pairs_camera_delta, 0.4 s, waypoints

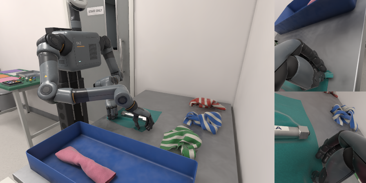R 28 189 815, 2 94 33, 96 -12 27, 27, tips 17 27 123, 26 71 125, 6 70 124, -15 71 121. L -161 156 915, 5 95 32, -28 -29 92, 0, tips 15 -45 121, 24 -56 123, 6 -57 124, -13 -53 121. Base. Camera 1260, 0 -95 -32

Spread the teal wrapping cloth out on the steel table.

R: position x=+0 y=+3 z=+1 rotation rx=+0.0 ry=-0.1 rz=+0.1 grip=+3 thumb thumb_x=+0 thumb_y=+0 thumb_z=+0 index index_x=+0 index_y=-2 index_z=+0 middle middle_x=+0 middle_y=+0 middle_z=+0 ring ring_x=+0 ring_y=-4 ring_z=+0 | L: position x=+0 y=+1 z=+1 rotation rx=+0.2 ry=+0.0 rz=+0.0 thumb thumb_x=+5 thumb_y=-17 thumb_z=-8 index index_x=-1 index_y=+12 index_z=-5 middle middle_x=+0 middle_y=+5 middle_z=-3 ring ring_x=+0 ring_y=+0 ring_z=+0 | base forward=+0 left=+0 turn_left=+0.0
